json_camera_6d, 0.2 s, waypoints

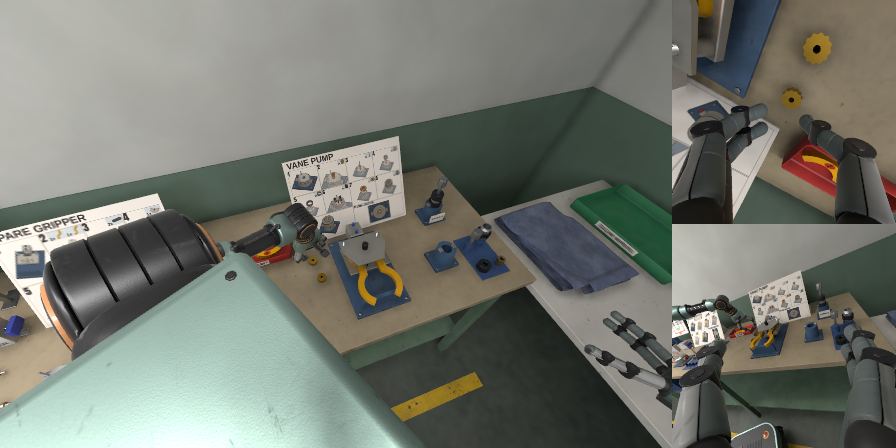R 515 213 541, -56 -53 64, 81 -18 57, 126, tips 0 -75 146, 12 74 147, -12 74 147. L -80 88 918, 5 40 91, -68 68 -27, 34, tips 0 26 145, 12 -26 146, -12 -26 146. Base. Head 46 51. Camera 1701, 0 -63 -77
{"right": {"position": [0.515, 0.213, 0.541], "rotation": [0.185, -0.831, -0.525, 0.805, -0.179, 0.565], "gripper": 0.126, "thumb": [0.000, -0.075, 0.146], "index": [0.012, 0.074, 0.147], "middle": [-0.012, 0.074, 0.147]}, "left": {"position": [-0.080, 0.088, 0.918], "rotation": [0.732, 0.609, -0.305, -0.680, 0.683, -0.268], "gripper": 0.034, "thumb": [0.000, 0.026, 0.145], "index": [0.012, -0.026, 0.146], "middle": [-0.012, -0.026, 0.146]}, "base": [0.000, 0.000, 0.000], "head": [0.799, 0.883]}

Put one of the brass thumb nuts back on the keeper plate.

{"right": {"position": [0.515, 0.212, 0.541], "rotation": [0.184, -0.830, -0.526, 0.805, -0.179, 0.565], "gripper": 0.126, "thumb": [0.000, -0.075, 0.146], "index": [0.012, 0.074, 0.147], "middle": [-0.012, 0.074, 0.147]}, "left": {"position": [-0.080, 0.098, 0.933], "rotation": [0.808, 0.489, -0.328, -0.588, 0.691, -0.420], "gripper": 0.038, "thumb": [0.000, 0.028, 0.146], "index": [0.012, -0.026, 0.146], "middle": [-0.012, -0.026, 0.147]}, "base": [0.000, 0.000, 0.000], "head": [0.799, 0.883]}
